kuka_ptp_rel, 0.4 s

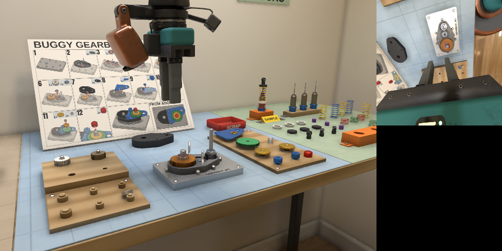R joints -2 -12 112 0 80 -67, 526 15 955, -1 -1 -100, -93 36 0, 28. Camera 132 411 1044, 64 -73 -26, -75 -66 0

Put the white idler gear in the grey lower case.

PTP_REL {A1 -6.00, A2 7.21, A3 -3.47, A4 0.28, A5 -3.92, A6 5.95}
GRIP(32.5)
